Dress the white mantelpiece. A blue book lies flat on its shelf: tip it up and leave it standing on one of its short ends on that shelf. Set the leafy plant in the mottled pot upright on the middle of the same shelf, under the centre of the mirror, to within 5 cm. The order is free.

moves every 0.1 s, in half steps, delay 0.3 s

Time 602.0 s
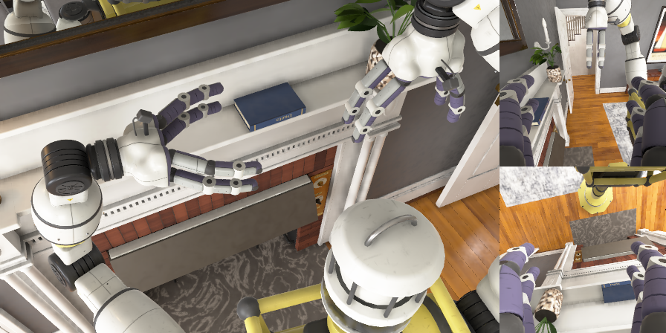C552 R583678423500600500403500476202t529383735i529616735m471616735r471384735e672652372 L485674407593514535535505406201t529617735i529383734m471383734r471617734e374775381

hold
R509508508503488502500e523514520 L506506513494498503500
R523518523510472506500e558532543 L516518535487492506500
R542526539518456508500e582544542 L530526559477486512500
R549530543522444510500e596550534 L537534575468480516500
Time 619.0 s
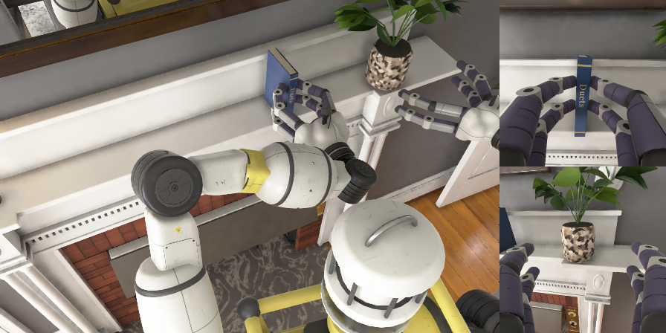C552 R633721493448509585585500552202t529383735i529617735m471617735r471383735e763771366 L525714481460498591591501541020t529523735i529477734m471474735r471520734e454671374

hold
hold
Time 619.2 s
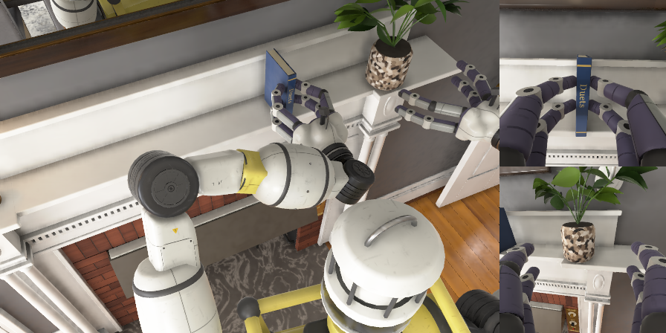C552 R633721493448509585585500552202t529383735i529617735m471617735r471383735e763771366 L524714481460499592592500540020t529523735i529477734m471475734r471521734e453671374

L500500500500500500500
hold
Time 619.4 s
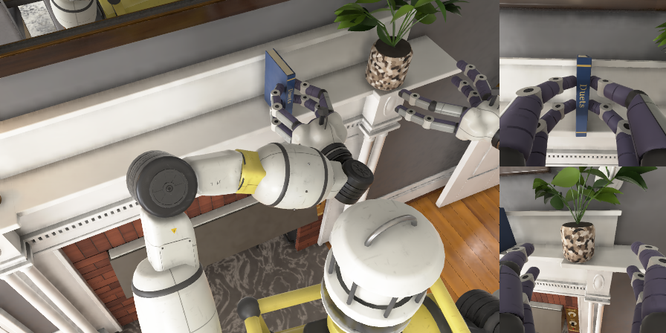C552 R633721493448509585585500552202t529383735i529617735m471617735r471383735e763772366 L523714481460499592592499540020t529523735i529477734m471476734r471521734e452671374

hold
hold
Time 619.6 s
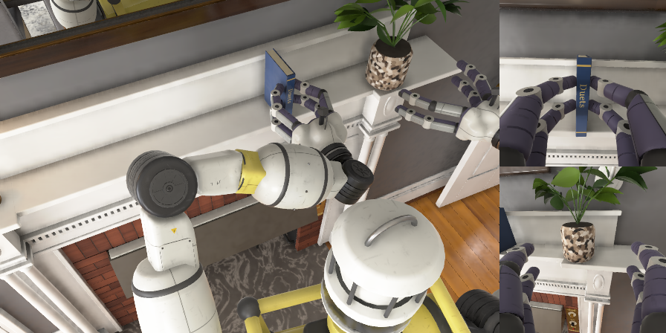C552 R633721493448509585585500552202t529383735i529617735m471617735r471383735e763772366 L523714481460499592592499540020t529523735i529477734m471476734r471521734e452671374

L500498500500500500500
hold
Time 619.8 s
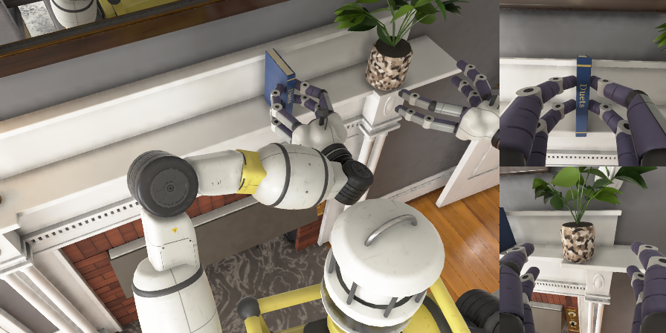C552 R633721493448509585585500552202t529383735i529617735m471617735r471383735e763772366 L524714481460498592592499540020t529523735i529477734m471476734r471521734e453671374

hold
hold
